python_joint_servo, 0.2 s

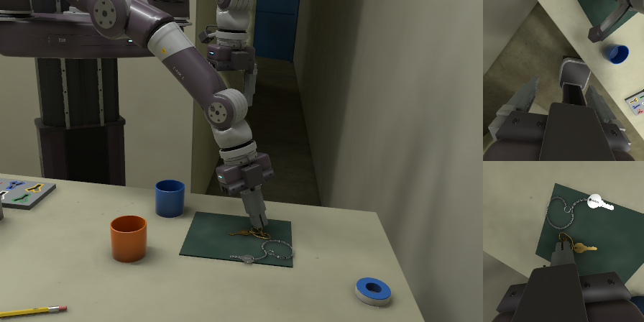R joints -33 93 9 28 1 29 41, 580 153 30, 31 21 -93, -10 -96 -25, 2. L joints 3 19 30 116 0 15 -3, 360 206 207, 0 0 -100, 0 -100 0, 94. Torso joints 895. Camera 1150 -294 431, -77 53 -36, 55 83 7
right.servo_j([-0.579, 1.618, 0.158, 0.486, 0.015, 0.499, 0.708])
right.gripper.move(0.002)
left.servo_j([0.053, 0.336, 0.532, 2.016, 0.001, 0.257, -0.054])
left.gripper.move(0.094)
torso.move(0.895)

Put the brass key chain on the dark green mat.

right.servo_j([-0.579, 1.615, 0.160, 0.489, 0.014, 0.498, 0.709])
right.gripper.move(0.004)
